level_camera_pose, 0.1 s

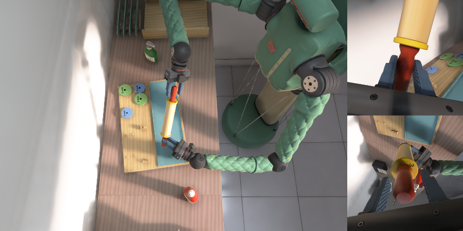R -61 1185 532, -20 78 -59, 84 45 30, 53. L -118 1408 359, -82 -20 53, 32 61 73, 27. Base. Camera 1607, -5 94 33, 100 5 0
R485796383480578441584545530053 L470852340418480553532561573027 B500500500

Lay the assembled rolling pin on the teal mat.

R485795383480578441584545530053 L470852340418479553532561573000
